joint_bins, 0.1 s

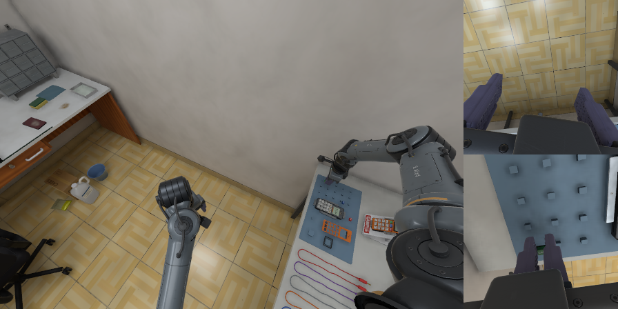R joints 44 75 -113 56 -24 18 -113, 217 -726 845, -1 -4 -100, -35 94 -3, 12. L joints 28 -13 -45 84 28 -115 20, 457 -81 1074, 0 0 -100, 0 -100 0, 94. Torso joints 607. Base. Camera 214 -49 1730, 43 -39 -82, -68 -74 0

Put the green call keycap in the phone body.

126 137 128 149 131 110 131 24 128 128 128 128 128 128 128 255 128 128 128 128
